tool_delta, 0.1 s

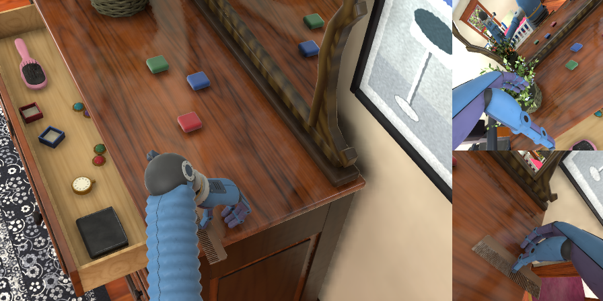R 21 1040 685, 0 100 0, 91 0 41, 37, tips 15 16 144, 23 68 142, 6 68 143, -10 69 137. L -377 807 1257, 0 100 0, -89 0 -46, 116, tips 15 27 139, 23 -111 142, 6 -111 142, -11 -112 137. Camera 1058, 3 77 64, 100 -4 0

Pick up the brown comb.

R495501502500500500501t499499500i500499500m500501499r500500500 L500500500500500500500
